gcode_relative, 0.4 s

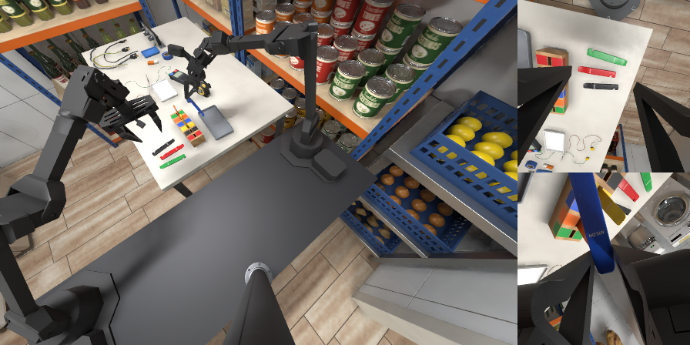R 483 -178 992, 12 70 -71, -79 50 36, 19. L 349 16 1030, -1 -4 -100, 7 100 -4, 66. Camera -159 -39 1485, 34 -27 -90, -62 -78 0

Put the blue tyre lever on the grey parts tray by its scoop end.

T1 G91 G1 X-1.4 Y-19.3 Z-9.5 A-7.9 B8.1 C-9.7 S9.2
